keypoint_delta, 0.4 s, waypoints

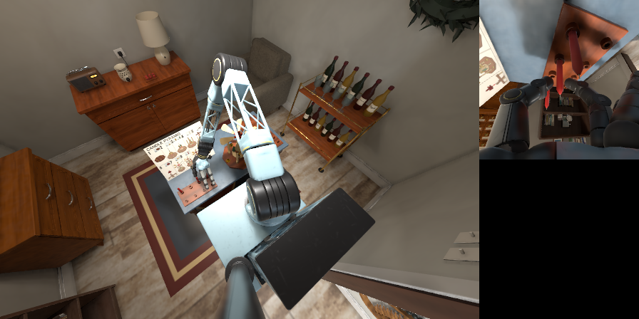R -297 1051 449, -30 86 -42, 77 -4 -64, 20, tips 0 -23 176, 30 125 156, 0 21 178, -30 125 157. Camera 1148, 0 87 49, 100 0 0

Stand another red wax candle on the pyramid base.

R498506496514500488483502513t500508500i500500500m500492500r500499500
